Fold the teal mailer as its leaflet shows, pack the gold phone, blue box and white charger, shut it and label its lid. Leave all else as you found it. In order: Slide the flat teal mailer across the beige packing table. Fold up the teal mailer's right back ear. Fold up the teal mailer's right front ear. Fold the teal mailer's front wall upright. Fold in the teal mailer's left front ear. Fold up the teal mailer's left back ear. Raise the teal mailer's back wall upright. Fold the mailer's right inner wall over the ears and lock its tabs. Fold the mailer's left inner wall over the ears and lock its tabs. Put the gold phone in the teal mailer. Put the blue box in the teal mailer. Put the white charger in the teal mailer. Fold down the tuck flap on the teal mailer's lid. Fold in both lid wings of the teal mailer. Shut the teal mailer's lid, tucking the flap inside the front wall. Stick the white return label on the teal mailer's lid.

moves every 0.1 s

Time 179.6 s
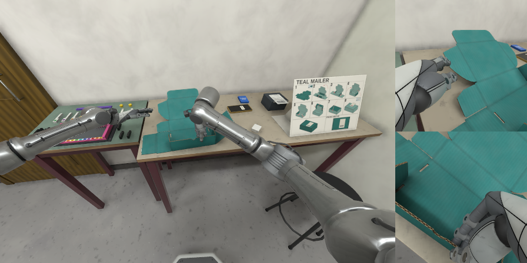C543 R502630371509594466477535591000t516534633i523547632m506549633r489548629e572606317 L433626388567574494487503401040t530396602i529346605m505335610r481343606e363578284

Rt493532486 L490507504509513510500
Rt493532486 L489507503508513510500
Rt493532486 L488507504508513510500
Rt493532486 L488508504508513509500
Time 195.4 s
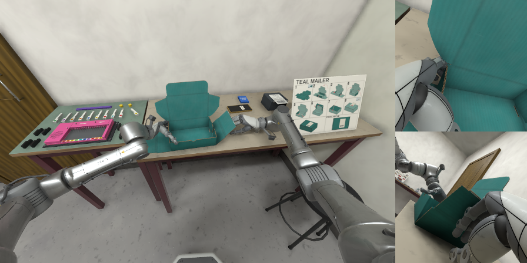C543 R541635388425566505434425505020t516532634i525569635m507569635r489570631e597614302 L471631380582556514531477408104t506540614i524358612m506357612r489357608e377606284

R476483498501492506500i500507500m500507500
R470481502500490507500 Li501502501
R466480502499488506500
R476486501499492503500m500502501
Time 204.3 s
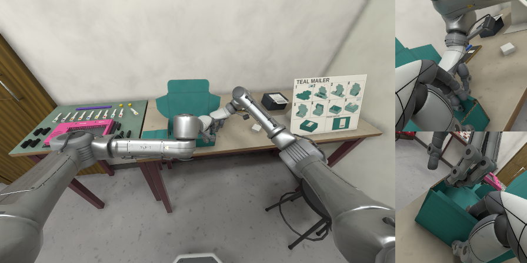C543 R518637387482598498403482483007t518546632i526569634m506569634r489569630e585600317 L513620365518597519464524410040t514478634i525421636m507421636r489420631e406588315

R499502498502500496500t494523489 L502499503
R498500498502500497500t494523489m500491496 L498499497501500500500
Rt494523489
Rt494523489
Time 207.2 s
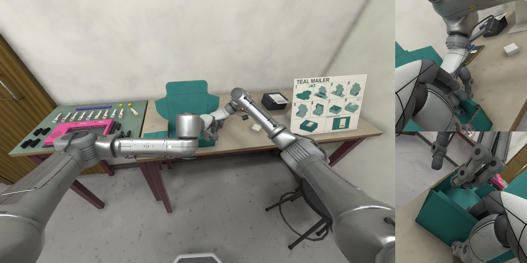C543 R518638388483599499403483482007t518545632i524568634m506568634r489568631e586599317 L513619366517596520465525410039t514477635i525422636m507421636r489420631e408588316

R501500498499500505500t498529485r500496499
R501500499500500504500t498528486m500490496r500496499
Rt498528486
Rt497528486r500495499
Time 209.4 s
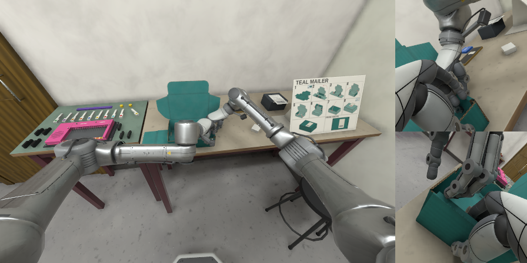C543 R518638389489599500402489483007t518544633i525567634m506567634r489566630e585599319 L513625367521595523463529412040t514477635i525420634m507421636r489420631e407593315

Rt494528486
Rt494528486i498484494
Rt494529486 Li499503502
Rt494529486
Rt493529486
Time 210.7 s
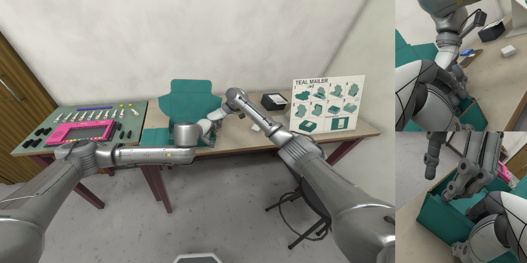C543 R518638389493600501402494483007t517543633i524566633m506566633r489565630e584598320 L514625368522594525463532413041t514477634i526418636m507421636r489420631e407595314

Rt494531484 Li497509500
Rt494531484 Li497510500
Rt493531484
Rt493531485 L499517503i498511500
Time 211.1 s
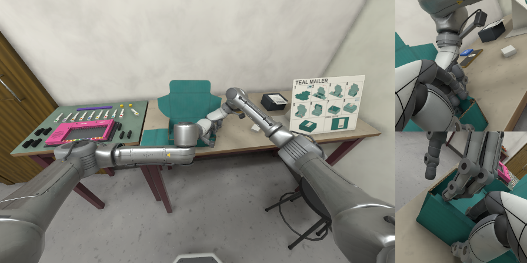C543 R518638389493600501402494483007t517543633i524566633m507566633r489565630e584598320 L514625368522594525463532412041t514477634i525419636m507421636r489420631e407595314

Rt493531485 L501500503493500505500e505483510
Rt493530485 L496489500494500505500i498510499
Rt493530485 L482485492496500506500
Rt493530485 L467485484498499506500i501497500e474480497
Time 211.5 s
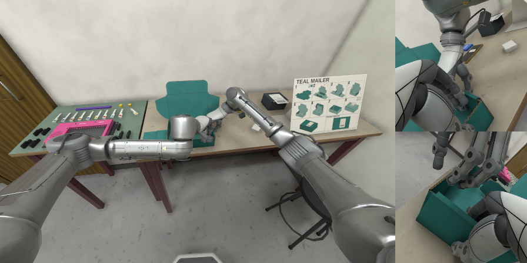C543 R517638388493600500402493483007t518544633i524567634m507566633r489566630e584598318 L508620364516597520462525411035t514477634i523430635m507421636r489420631e404588314

Rt493529485 L456492480499498507500i502493500e468483491
Rt493529485 L458500481499498507500i502493500e470489488
Rt493529485 L470507486499498505500i501496500e479497489
Rt493529485 L484513492499499503500
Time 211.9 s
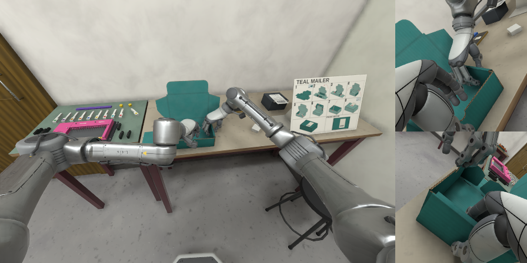C543 R518638388493600500402494483007t518544633i524567634m507566633r489565630e585598319 L493621358509598520463521410039t514477635i525422635m507421636r489420631e392584310

Rt493529485 L496515497
Rt493529485 L501512500
Rt493529485 L502507500
Rt493529485
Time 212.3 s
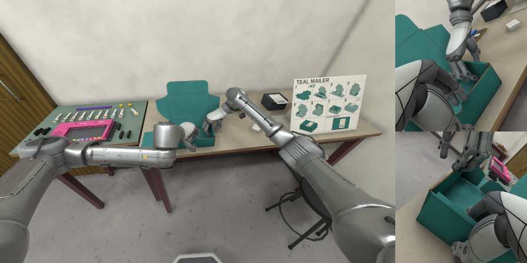C543 R518638388493600500402494483007t518544633i524567634m507566633r489565630e585598319 L493624358508598520463522410039t514477635i524423635m507421636r489420631e391587309

Rt493529485 Li501498501
Rt493529485
R501502499499500501500t493529485 L500505499
R502501499499500504500t493529485
R502501499499500506500t493529485
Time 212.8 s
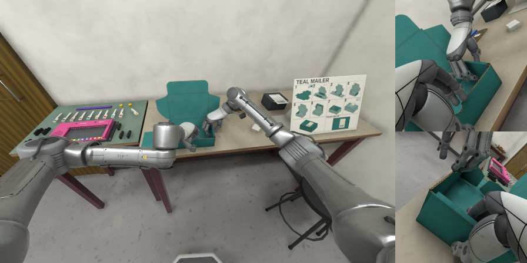C543 R518638388491600500402491483007t518544632i524567634m507566633r489566630e585598319 L492624358508598520463522410039t514477634i525422635m507421636r489420631e391587308

R502501499500500507500t493529485 Li501498501
R502501499500500507500t493529485i499484494 Li501497501
R502501499499500507500t493528486m500491496
R502500499499500507500t493528486
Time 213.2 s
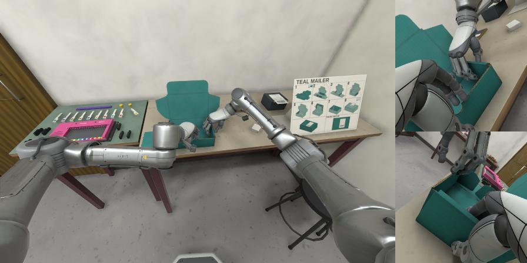C543 R518638388481598499403481483007t518544632i525567634m507567634r489566631e586600317 L492624358508598520463522410039t514477634i525422635m507421636r489420631e391587308

R502500499499500507500t493528486r500495498
R502500499499500507500t493528486i498484494
R502500499499500507500t493527486 Li501496501
R502499499500500508500t493527487m499491496
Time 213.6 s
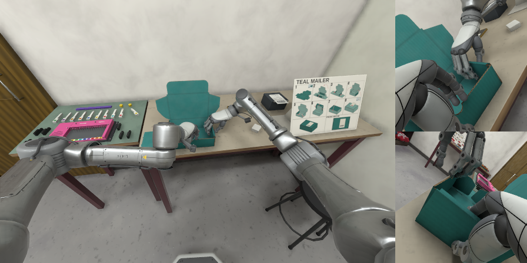C543 R518638388471596497406471483006t518545632i525568634m507567634r489567631e586602316 L492624358508598520463522410039t514477634i525423635m507421636r489420631e391587308

R502499499500500508500t493526487
R502499499499500507500t493526487
R501499499t493526487 Li501495501
R500499499500500501500t493526487
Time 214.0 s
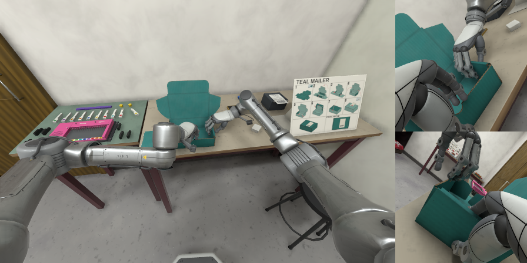C543 R519638388464593497408464483006t518545632i525568634m507567634r489567631e586603315 L492624358508598520463522410039t514477634i525422636m507421636r489420631e391587308

Rt493526487 Li501495500
Rt493526487
Rt493526487
Rt493526487
R499499498500500500500t493526487
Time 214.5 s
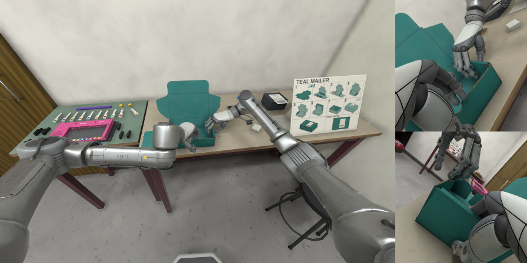C543 R519638388465594497408465483006t518545632i525568634m507567634r489567631e586603315 L492624358508598520463522410039t514477634i525421635m507421636r489420631e391587308

R499499498500500498500t493526487
R498499499501500496500t493526487 L500505499
R498500499501500494500t493526487 L499507499i501496502
R498500498501500493500t493526487 L502501500
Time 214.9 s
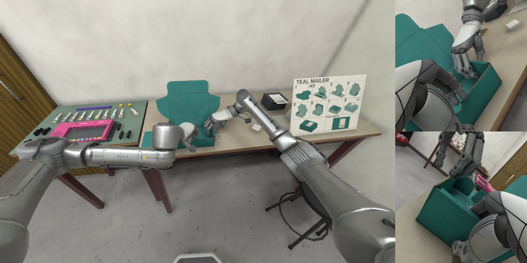C543 R518638388473596498405473483006t518545632i525568634m507567634r489567630e586602316 L492624358508598520463522410040t514477634i525421635m507421636r489420631e391587308

R497500498501500493500t493526487 L508487503499500500500
R498500499500500494500t493526487 L519481508499501498500e514489513
Rt493526488 L531488512499502496500i499502500e524495515
R501500498500500500500t493526488 L539498515500502494500i499503499e530505513
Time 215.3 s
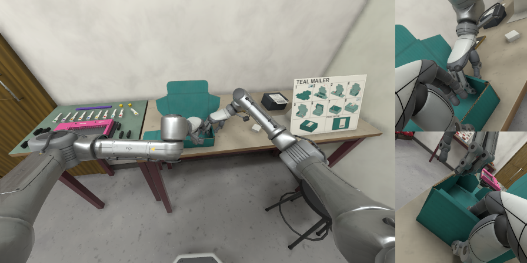C543 R518638388479598498404479483006t518545632i525568634m507567634r489566630e586601316 L502620362513597519462522410041t514477634i525419636m507421636r489420631e397585312

Rt493526488 L542501517501502494500
Rt493526487 L534503514501502495500
R500501499t493526487 L515509505i500501500
Rt493526487 L499513499
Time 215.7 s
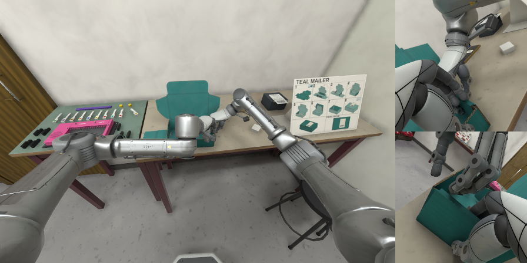C543 R518638388478598498404478483006t518546632i525568634m507567634r489566630e585601316 L513623366518597519461524411040t514477634i525421636m507421636r489420631e407589315

R498501499501500497500t493526487 L495511498
R498501499501500495500t493526487 L496508499
R499501499500500495500t493526487 L497511500
R499502499500500495500t493526487 L497514501
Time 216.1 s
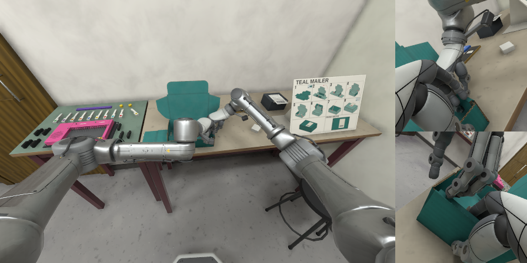C543 R518638388484599499403484483006t518545632i525567634m507567634r489566630e585600318 L513624367520596521461527412040t514477634i526420635m507421636r489420631e406592314

R499502499500500495500t493526487 L497517501
R499502499500500496500t493526487 L497518501i499503500
Rt493527487
Rt493527486
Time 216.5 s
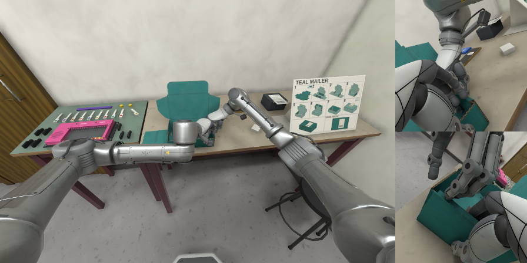C543 R518638389489599499402489483006t518545632i525567634m507566633r489565630e584599319 L513625367521595523461529413041t514477634i526419635m507421636r489420631e406593314

Rt493527486 Li498505501
Rt493527486 Li498506501
Rt493527487i498484494 Li497506501
Rt493527487
Rt493527487 L497518502i497507501
Rt493527486 L496520502i498507500
Rt493527486 L496523502i498507500
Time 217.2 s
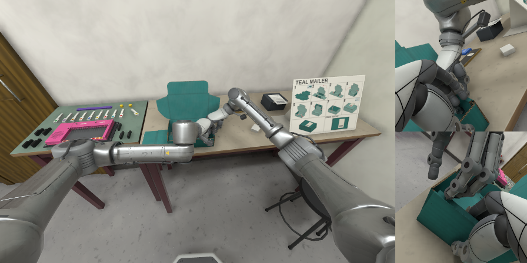C543 R518638389489599499402489483006t518545632i525567634m507566633r489565630e584599319 L513625368522595523461530413040t514477634i525419636m507421636r489420631e405594314

Rt493527486 L496525502e503501501
Rt493527487 L496526503i497508500
Rt493527487 Li497512500
Rt493527487i498483494 Li496515499
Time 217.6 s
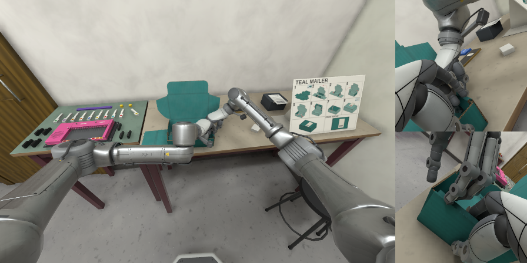C543 R518638389488599499402489483005t518545632i525567634m507566633r489565630e584599320 L513626368522595524461531413043t514477634i526415636m507421636r489420631e405594314

Rt493527486 Li496516499
Rt493528486 L496521502i496517498
Rt493528486 Li496518498
Rt493528486 Li496519497
Rt493528486 L496512501i496520497
Rt493528486 L498494500493497505500i496521496
